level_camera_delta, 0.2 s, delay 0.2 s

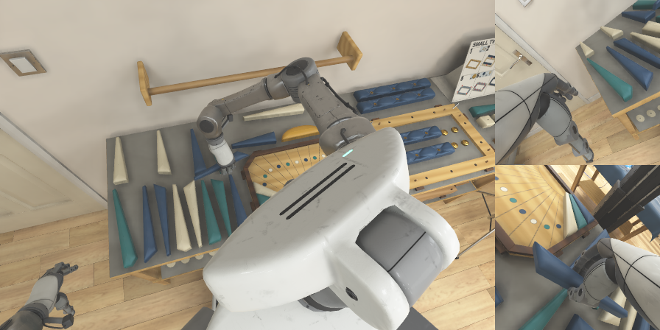R -54 932 519, -13 97 19, 54 23 -81, 25, tips 15 30 134, 25 71 135, 6 70 135, -11 69 131. L -480 865 43, 0 100 0, 35 0 -94, 104, tips 9 10 133, 25 -112 135, 6 -113 135, -11 -113 131. Base. Camera 1839, 4 88 48, 100 -4 0

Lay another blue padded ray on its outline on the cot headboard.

R563499482505429506485t499516495i499493498m500493497r500499500 L500500500500500500500t500500500m500500500 B500500500
